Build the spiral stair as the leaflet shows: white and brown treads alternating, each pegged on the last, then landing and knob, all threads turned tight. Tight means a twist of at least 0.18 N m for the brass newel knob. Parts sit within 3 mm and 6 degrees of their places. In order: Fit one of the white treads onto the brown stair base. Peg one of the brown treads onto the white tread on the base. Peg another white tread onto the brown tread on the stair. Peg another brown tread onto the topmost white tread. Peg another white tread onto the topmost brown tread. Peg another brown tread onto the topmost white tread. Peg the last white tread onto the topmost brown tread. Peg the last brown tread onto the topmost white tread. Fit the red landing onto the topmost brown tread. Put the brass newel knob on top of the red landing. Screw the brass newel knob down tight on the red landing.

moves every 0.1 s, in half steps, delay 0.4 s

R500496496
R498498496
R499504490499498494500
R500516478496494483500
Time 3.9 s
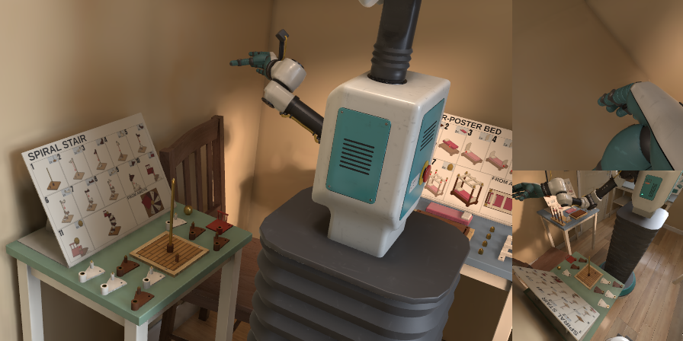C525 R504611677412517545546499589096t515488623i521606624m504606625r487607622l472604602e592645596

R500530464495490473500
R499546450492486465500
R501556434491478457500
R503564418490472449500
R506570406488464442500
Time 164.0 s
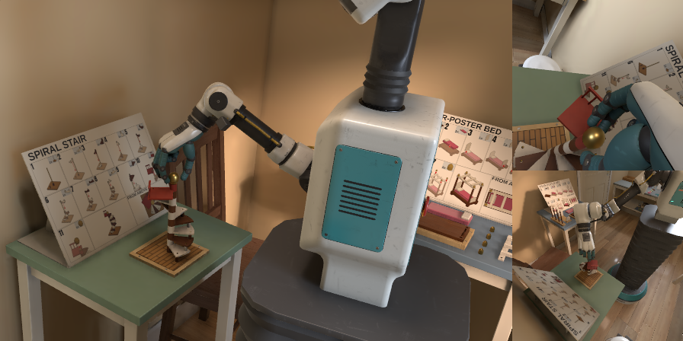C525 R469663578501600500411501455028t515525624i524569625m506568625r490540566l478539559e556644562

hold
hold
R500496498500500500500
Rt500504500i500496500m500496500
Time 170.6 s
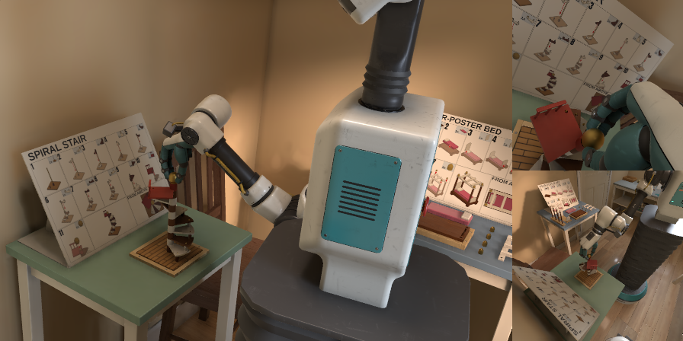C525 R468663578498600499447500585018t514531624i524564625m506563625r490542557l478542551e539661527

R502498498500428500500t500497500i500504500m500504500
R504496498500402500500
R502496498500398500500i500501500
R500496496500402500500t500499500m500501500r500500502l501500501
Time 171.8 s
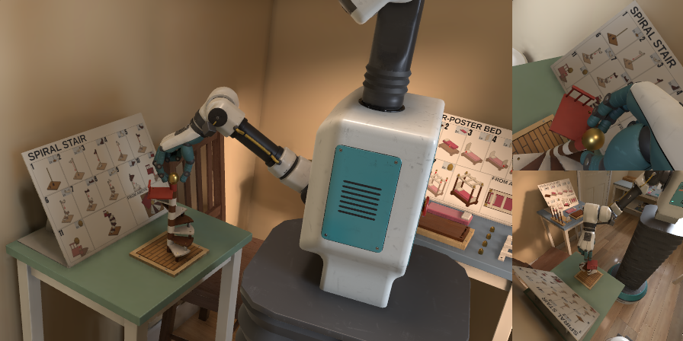C525 R468663578501600501401501485028t515525624i524569626m506569625r490540562l478540556e559648558

R499496494498448502500l501500501
R500496496
R504496498500498500500
hold
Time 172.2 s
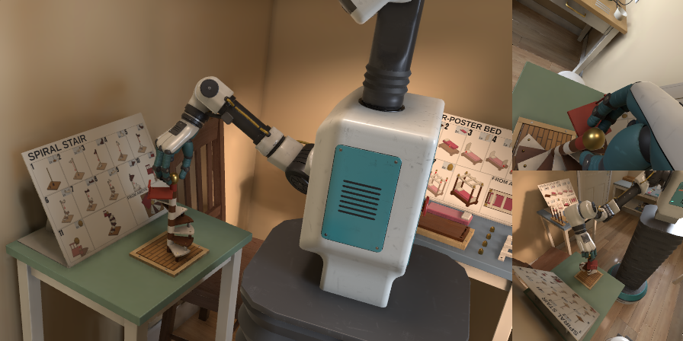C525 R468663578500600500432500427029t515525624i524569626m506569625r490540565l478539559e549642562

Rt500504500i500495500m500496500
Rt500505500i500493500m500495500
Rt500505500i500493500m500495500
Rt500502500i500493500m500494500
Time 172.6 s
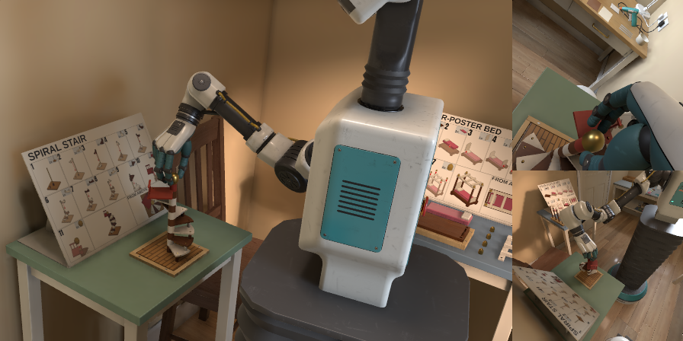C525 R468663578500600499443499418029t515525624i524569626m506569625r490540566l479539560e543640561

Rt500504499i499497499m500498499
Rt500510497i499495498m500497498r500501498l500500498
R502496498500502500500t501516495i499494497m500495497r500500497
R502496498502536500500i499493497m499494497r500500497l501500497
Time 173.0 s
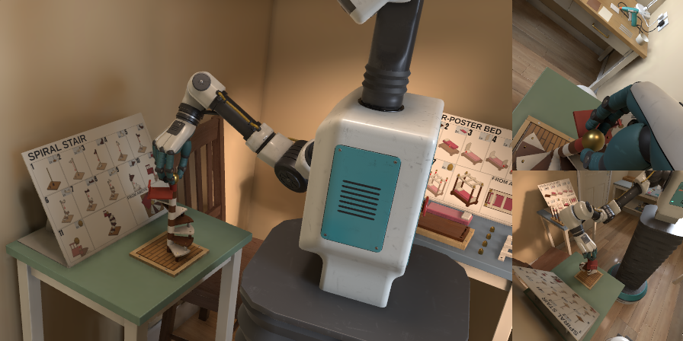C525 R468663578500600499443499418020t515527625i524562627m506564626r490540566l479539560e543640561

R500496498502576498500i498491497m499492497r500500497
R502496496500600500500r500500497l501500498
R502496496500606502500r500500497l500500498
R502496496500606500500r500500497l500500498
R498498496500608500500
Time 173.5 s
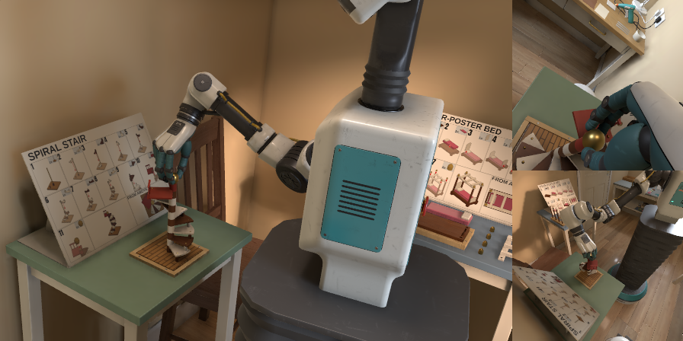C525 R468663578500600500430500429018t514530624i524562625m506564625r490540563l479540557e550642562

R498498496500606500500t504514497i499492498r500501498l500501498
R498498496500600500500
R500498498500598498500
R500498498500598498500t503515496m500493498r499501498l500501498
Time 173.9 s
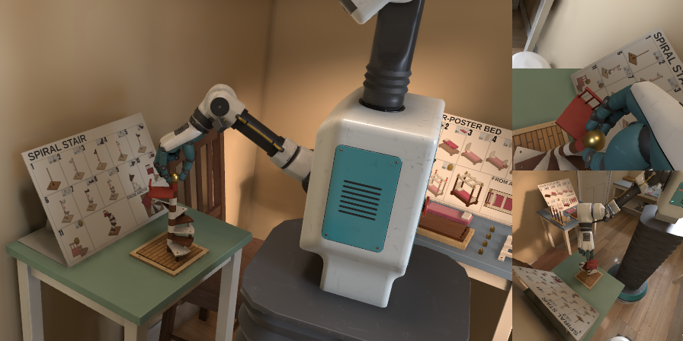C525 R468663578500600500400500496018t514530624i524562625m506564625r490540559l479540554e559651555

R500498496500600498500
R500498496500602496500
R501498494500586496500t501508498i499495499m500496499
R499498494500548496500t500501500i500499500m500499500r500500501l500500501
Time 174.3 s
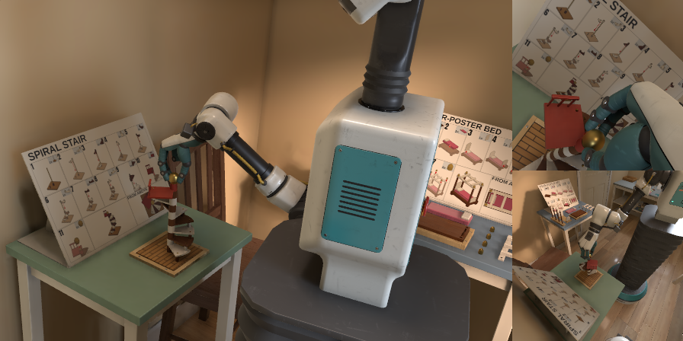C525 R468663578499600499423499564018t515530624i524562626m506563625r490541558l479541552e545661533

R500498496500508498500t500498500i500502500m500502500
R502498498500480498500t500496500i500504500m500504500
R502498498500468500500t501495499i500508499m500506499r500500502l500500501
R500496496500466500500i499506500m500504500r501498503l500500503
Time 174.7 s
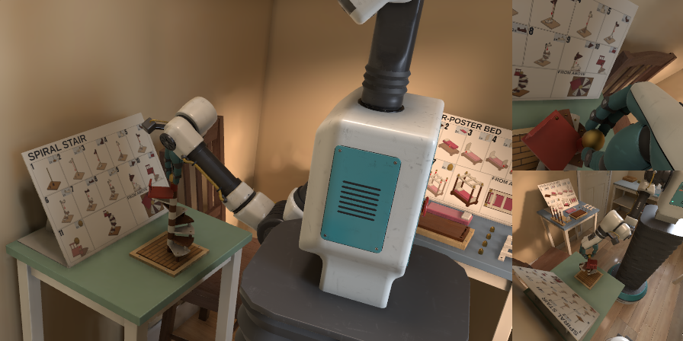C525 R468663578499600500476500597018t515529625i525562626m506563626r490542556l478541551e531659520

R500496496500464500500t500499500i499503500r500499506l501498505
R500496496500464500500t500501500l501499503
R500496498500454500500r500499503l500500502
R500498498500430500500t500501500r500500502l500500502
